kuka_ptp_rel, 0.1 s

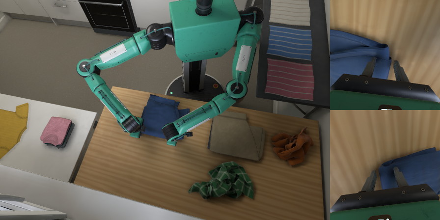R joints 72 76 -91 109 89 -81 -37, 451 -433 806, -19 8 -98, -92 35 20, 48. L joints 78 -21 -96 50 91 -89 -40, 528 -237 807, -18 8 -98, 92 -35 -20, 48. Torso joints 592. Base. Camera 919 -234 1984, -44 -3 -90, 12 99 -9

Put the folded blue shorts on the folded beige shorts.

R: PTP_REL {A1 -0.10, A2 -0.04, A3 -0.04, A4 -0.06, A5 -0.06, A6 0.11, A7 -0.02}
L: PTP_REL {A1 -0.10, A2 -0.03, A3 -0.04, A4 -0.09, A5 -0.06, A6 0.06, A7 -0.05}
